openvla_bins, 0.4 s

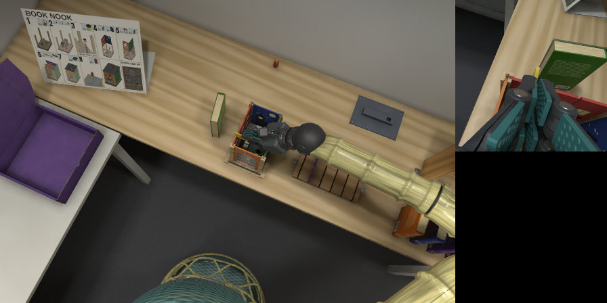R 74 -45 1153, -62 -5 78, 40 -88 26, 3. Base. Camera 1332, 0 -29 -96

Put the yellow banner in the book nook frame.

128 128 132 128 128 128 0 128 128 128
